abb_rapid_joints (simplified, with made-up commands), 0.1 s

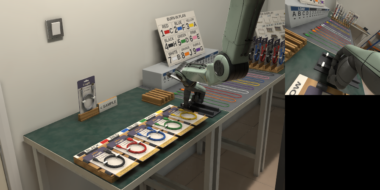R joints 37 7 72 -35 -61 84, 425 -379 3, 15 -3 -99, -27 -96 -2, 4, tips 23 38 129, 26 69 131, 8 53 81, -13 49 72. Torso joints 840. Base. Camera -150 1061 679, 48 -80 -37, -87 -50 -4
MoveAbsJ [37.4,6.6,71.6,-35.2,-60.9,84.3], v10, fine, tool0;
g_MoveTo 3.7;
Set_thumb [22.6,38.2,128.7];
Set_index [25.5,69.2,130.8];
Set_middle [8.3,52.8,80.6];
Set_ring [-13.2,48.6,72.1];
Set_torso [840.1];
Set_base [0.0,0.0,0.0];

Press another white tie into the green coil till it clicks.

MoveAbsJ [37.4,6.0,74.7,-34.5,-62.9,82.7], v150, fine, tool0;
g_MoveTo 0.0;
Set_thumb [23.3,45.8,125.6];
Set_index [25.6,61.2,126.8];
Set_middle [8.3,52.9,77.6];
Set_ring [-13.2,49.6,69.0];
Set_base [0.2,0.0,0.0];
